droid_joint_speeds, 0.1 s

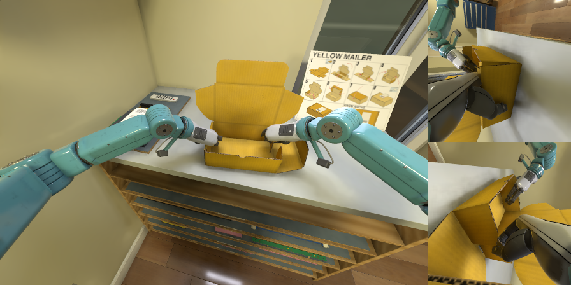R joints 74 31 -63 90 67 -52 -50, 630 -75 931, 60 -1 -80, 2 100 1, 0, tips 14 41 123, 18 53 125, 5 53 124. L joints 63 45 -57 106 58 -50 -50, 595 149 914, 69 8 -72, -5 100 6, 3, tips 15 -42 123, 20 -61 125, 4 -60 125. Torso joints 255. Base. Head 14 43. Camera 168 21 1315, 71 18 -68, 25 -97 0

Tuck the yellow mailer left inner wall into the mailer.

[-0.01, -0.01, 0.00, -0.03, 0.00, 0.02, -0.02, 1.00, 0.000, 0.000, 0.000, 0.000, 0.000, 0.000, 0.000, 0.000, 0.000, 0.00, 0.00, 0.00, 0.00, 0.00, 0.00, 0.00, 1.00, 0.000, 0.000, 0.000, 0.000, 0.000, 0.000, 0.000, 0.000, 0.000, -0.001, 0.000, 0.000, 0.00, 0.00, 0.00]
